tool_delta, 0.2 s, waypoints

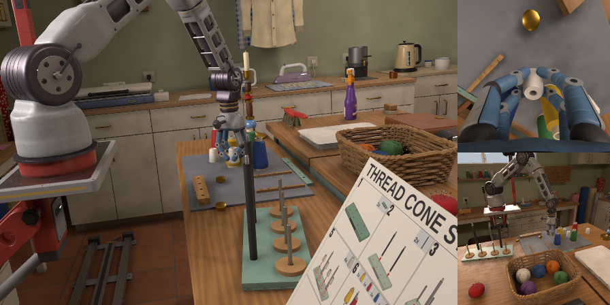R -15 389 1340, 1 100 0, -86 0 51, 8, tips 19 -12 146, 18 12 146, -18 11 146, -18 -12 146. Base. Camera 458, -2 27 96, 100 8 0

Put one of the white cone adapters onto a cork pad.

R511483455500500500492t499508497i500490495m500490495r500512495 B500500500
